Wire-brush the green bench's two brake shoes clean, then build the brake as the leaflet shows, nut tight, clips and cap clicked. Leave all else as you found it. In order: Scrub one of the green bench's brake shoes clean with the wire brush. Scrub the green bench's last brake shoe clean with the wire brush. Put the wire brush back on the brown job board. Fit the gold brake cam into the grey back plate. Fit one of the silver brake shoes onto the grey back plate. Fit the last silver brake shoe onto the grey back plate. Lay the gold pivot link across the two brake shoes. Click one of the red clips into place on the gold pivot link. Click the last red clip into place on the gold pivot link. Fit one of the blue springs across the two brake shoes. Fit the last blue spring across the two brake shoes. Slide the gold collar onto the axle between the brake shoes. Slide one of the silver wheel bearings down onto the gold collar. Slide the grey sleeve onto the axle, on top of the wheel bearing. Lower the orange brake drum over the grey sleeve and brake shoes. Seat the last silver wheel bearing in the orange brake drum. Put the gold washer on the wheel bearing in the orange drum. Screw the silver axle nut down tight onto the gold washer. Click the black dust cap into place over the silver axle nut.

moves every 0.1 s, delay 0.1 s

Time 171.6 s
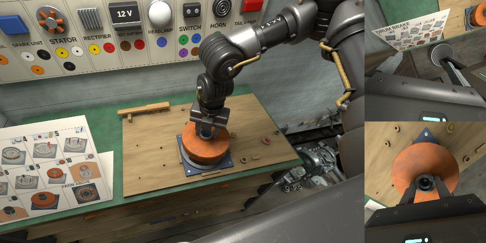C550 R523629339501600500595499469048e576532347 L396538282509598520596496474110e379480203 E482550

hold
hold
hold
hold
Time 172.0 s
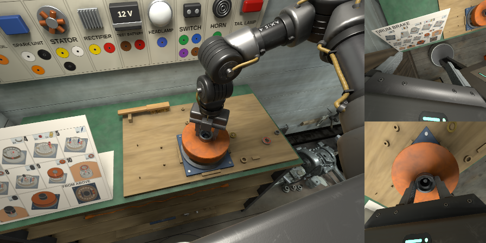C550 R523630339501600500595500469048e576533348 L396538282509597520596496474110e379480203 E482550

hold
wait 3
R500497499
hold
hold
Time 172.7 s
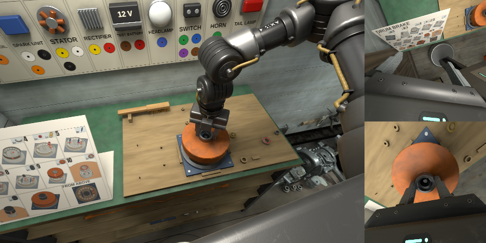C550 R523630339500600500595500469048e576533348 L396538282509597520596496474110e379480203 E482550

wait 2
R501498499500499501500
R501499499
R501500499
R500501500
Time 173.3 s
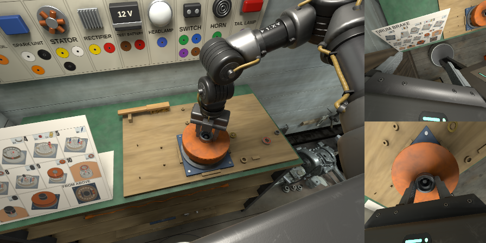C550 R523631339500600500595500470048e577534348 L396538282509597520596496474110e379480203 E482550

R500501499
R500501499
R500501499
R500501499
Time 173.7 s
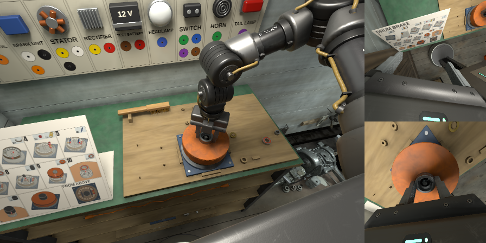C550 R523633339500600500595500470048e577535348 L396538282509597520596496474110e379480203 E482550

R500501499
R500501499e498501500
R500501499e498501500
R500500499e499500500
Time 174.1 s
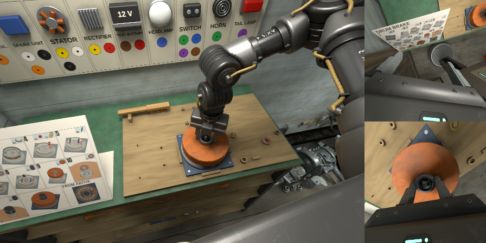C550 R523636339500600500595500470048e576537348 L396538282509597520596496474110e379480203 E482550

R500501499e499501500
R500500499e499500500
Re498499500
R500496499
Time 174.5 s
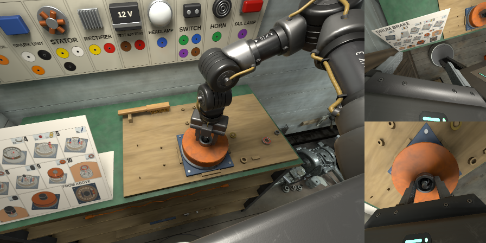C550 R523637339500600500595500470048e576538349 L396538282509597520596496474110e379480203 E482550

hold
R500496500
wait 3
R500497499
R500500499
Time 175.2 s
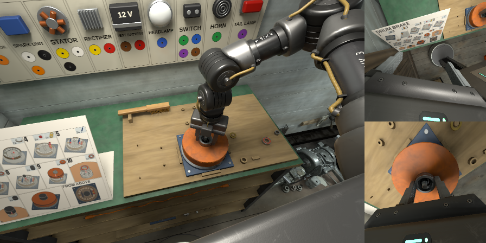C550 R523637339500600500595500470048e576538349 L396538282509597520596496474110e379480203 E482550

R500503499
R500505499
R500508499
R500510499
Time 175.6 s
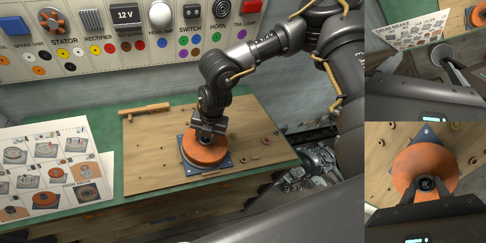C550 R523638340499600501595501470048e576539349 L396538282509597520596496474110e379480204 E482550

R500512500
R500512500
R500512500
hold
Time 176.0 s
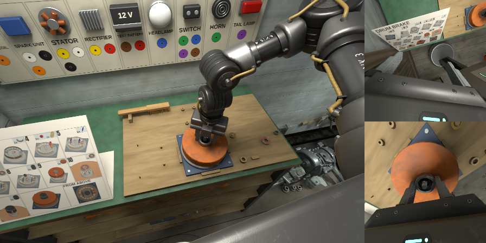C550 R523638340498600501595502470048e576540350 L396539282509597521596496474110e379481204 E482550

hold
hold
hold
hold
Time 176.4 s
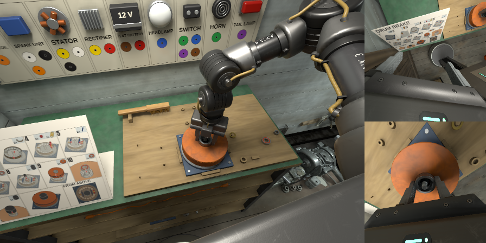C550 R523638340498600501595502470048e576540350 L396538282509597521596496474110e379481204 E482550

R500512500
R500513500
hold
R500514500
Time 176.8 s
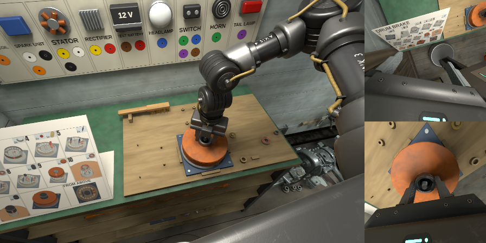C549 R523638340498600502595502470048e576540350 L396538282509597521596496474110e379481204 E482550

hold
R500498501501500501500
L500500500
hold
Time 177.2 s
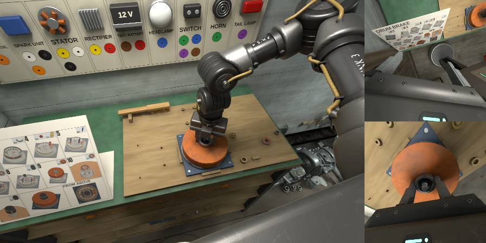C550 R523639340500600500595500470048e576540350 L396538282509597520596496474110e379480203 E482550

hold
hold
R500497500
hold
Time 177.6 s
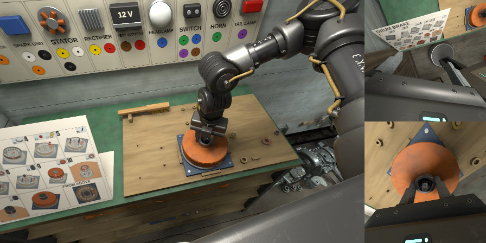C550 R523640340499600501595501469048e576540349 L396538282509597520596496474110e379480203 E482550

R500496500
R500500500500500500510
R500500500500500500507
hold
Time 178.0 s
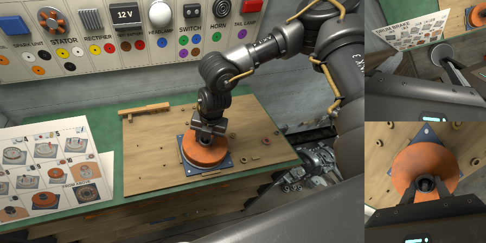C550 R523640340499600500595501469048e576541349 L396538282509597520596496474110e379480203 E482550

hold
hold
hold
R500500499
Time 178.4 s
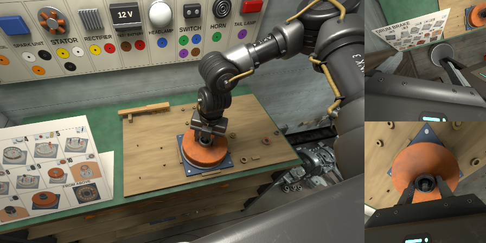C550 R523640340499600501595501469055e576540349 L396539282509597520596496474110e379480203 E482550

hold
hold
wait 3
R500501501
hold
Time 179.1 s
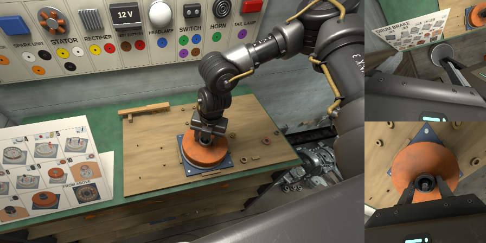C550 R523640340499600501595501469055e576540349 L396539282509597520596496474110e379480203 E482550

hold
hold
R500488500
R502476500
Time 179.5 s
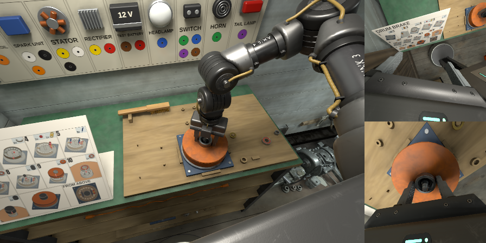C550 R523639340500600500595501469055e576541349 L396539282509597520596496474110e379480203 E482550

R509470502
R520473502
R534484505
R546497508e546497486
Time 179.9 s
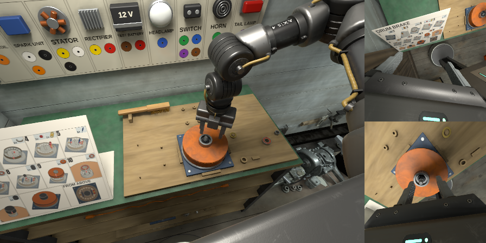C550 R529628341499600501595501470055e582533347 L396539282509597520596496474110e379480203 E482550

R552504509
R553505509
R553505509
R553505509501499499500
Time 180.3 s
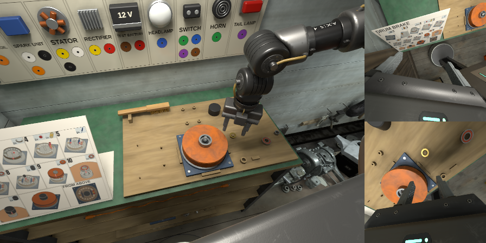C550 R550629344499600500595501470055e603534339 L396539282509597520596496474110e379481203 E482550

R553505508
R552505508e539508471
R553506509
R548509508
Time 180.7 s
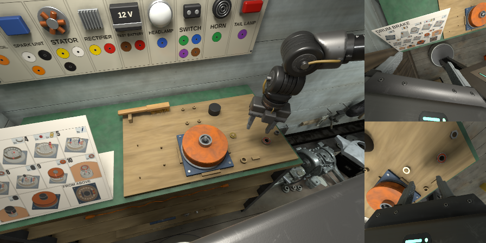C550 R573631348499600501596501471055e623538327 L396538282509597520596496474110e379480203 E482550

R538519506 L500500500
R525528504500500499497
R513531503
R504527502
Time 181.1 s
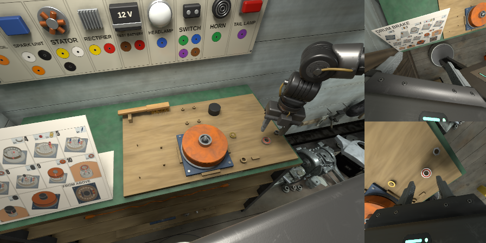C550 R587640351500600501596500470055e633544319 L396538282509597520596496474110e379480203 E482550

R500518500e498510503
R499510499e500507501
Re500505500
hold
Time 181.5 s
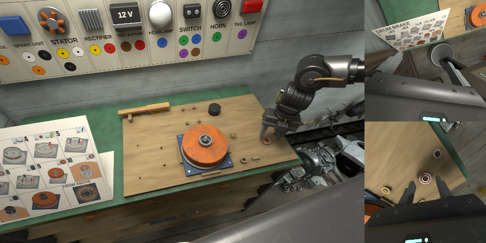C550 R588647351500600501596500470052e632549320 L396539282509597520596496474110e379480203 E482550

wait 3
R500500500
hold
hold
R500507499499500500500
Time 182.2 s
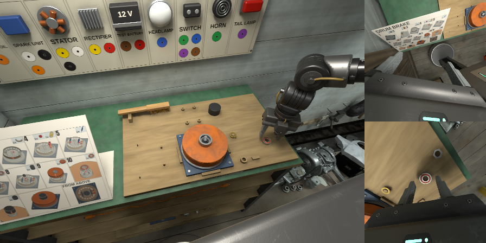C550 R588647351500600501596500470052e632549320 L396538282509597520596496474110e379480203 E482550

R500513499e498510503
R500515499e498511502
R501513499e500509502
R500508500500500500500
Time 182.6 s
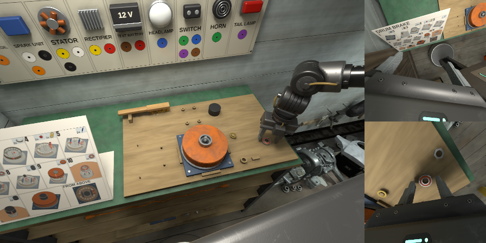C550 R588652350500600500596500470052e632552321 L396539282509597520596496474110e379480203 E482550

R499503500
hold
hold
R500500500
hold
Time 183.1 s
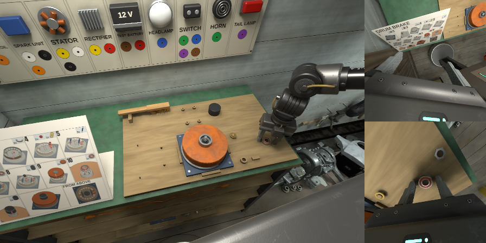C550 R588654350500600500595500470052e631554321 L396539282509597520596496474110e379480203 E482550

R501500500500500500460
R500500500500500500460
R500500500500500500460
R500500500500500500461
hold
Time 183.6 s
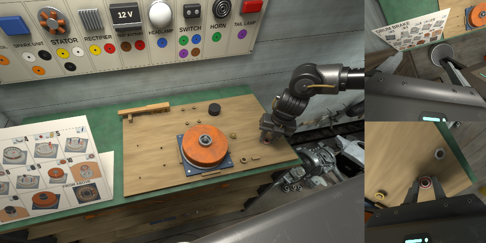C550 R588654350500600500596500470034e631554321 L396539282509597520596496474110e379480203 E482550

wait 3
R494490499
R487481497
R474477494500499500500
R463478492500498500500
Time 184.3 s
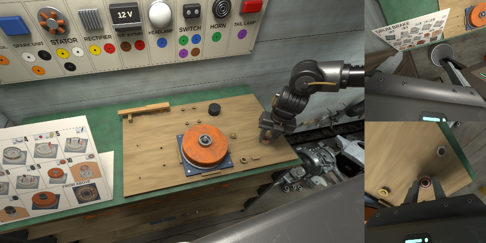C550 R585650350500600500595500470034e631552322 L396539282509597520596496474110e379480203 E482550

R456479491e475487523
R454479491499498500500e470485525
R454479491e466486525
R454479491500499500500e464485524
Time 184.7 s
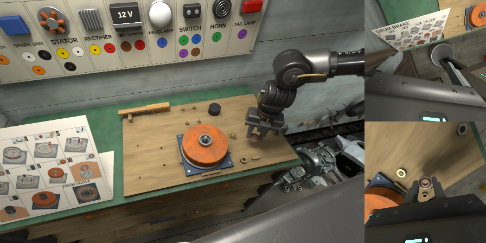C550 R568641346500600500596500473034e621547331 L396538282509597520596496474110e379480203 E482550

R453479490500498500500e459483524
R453479490e457476521
R453479490500498500500e454474518
R454479490e454476514
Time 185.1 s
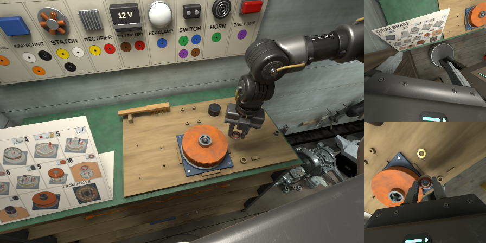C550 R548632342500600500597500475034e603539341 L396539282509597520596496474110e379480203 E482550

R454478490499498501500e456480511
R457480491e459483508
R466486493500499500500e467487506
R476494495500499500500e474492503
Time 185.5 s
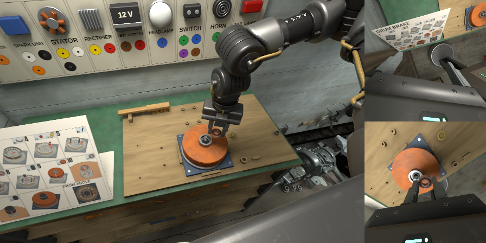C550 R529623338500600499597500477034e584530346 L396539282509597520596496474110e379480203 E482550

R487500498e487499502
R496503500
R501503500
hold
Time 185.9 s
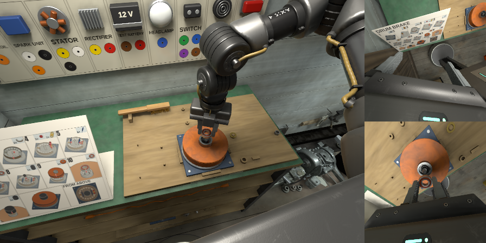C550 R522622337500600499598500478034e577529347 L396539282509597520596496474110e379480203 E482550

hold
hold
hold
hold
